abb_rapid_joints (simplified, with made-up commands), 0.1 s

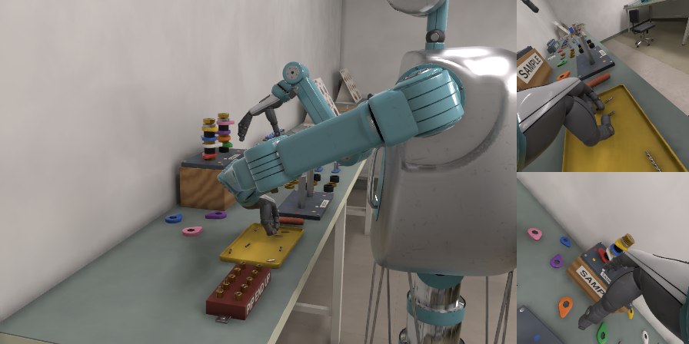R joints 45 17 13 99 22 -107 -17, 541 -360 220, 0 0 -100, 99 17 0, 96, tips 15 -12 123, 21 106 124, 4 106 125. L joints 70 0 -95 54 112 -51 -40, 413 -111 13, -34 -4 -94, -10 99 0, 5, tips 18 -32 107, 18 -62 108, 6 -43 74. Torso joints 366. Base. Camera 30 1143 517, 32 -92 -25, -94 -33 0
T_ROB_R: MoveAbsJ [44.7,17.0,13.4,99.2,22.4,-107.1,-16.5], v10, fine, tool0;
T_ROB_R: g_MoveTo 96.0;
T_ROB_R: Set_thumb [15.0,-12.0,123.1];
T_ROB_R: Set_index [21.2,105.6,124.3];
T_ROB_R: Set_middle [4.1,106.3,125.3];
T_ROB_L: MoveAbsJ [69.5,-0.2,-94.5,54.2,112.1,-50.5,-39.5], v10, fine, tool0;
T_ROB_L: g_MoveTo 5.2;
T_ROB_L: Set_thumb [17.5,-32.3,106.7];
T_ROB_L: Set_index [18.4,-61.5,108.4];
T_ROB_L: Set_middle [5.8,-43.4,74.0];
Set_torso [366.3];
Set_base [0.0,0.0,0.0];

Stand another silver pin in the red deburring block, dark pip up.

T_ROB_L: MoveAbsJ [68.6,0.0,-94.9,54.7,111.3,-49.2,-39.0], v60, fine, tool0;
T_ROB_L: g_MoveTo 5.1;
T_ROB_L: Set_thumb [17.6,-31.5,106.8];
T_ROB_L: Set_index [18.3,-61.5,108.3];
T_ROB_L: Set_middle [5.8,-43.5,74.2];
Set_base [-0.2,0.0,0.0];
